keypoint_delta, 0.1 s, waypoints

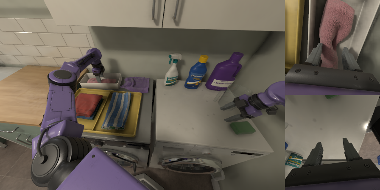R 443 460 303, -36 92 17, -11 14 -98, 56. L -345 510 681, -12 99 9, 2 -9 100, 55. Base. Head 32 46. Camera 572, 0 72 69, 100 0 0

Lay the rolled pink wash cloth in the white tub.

R500500499 L510442485496489518496502533 B500500500 E499500
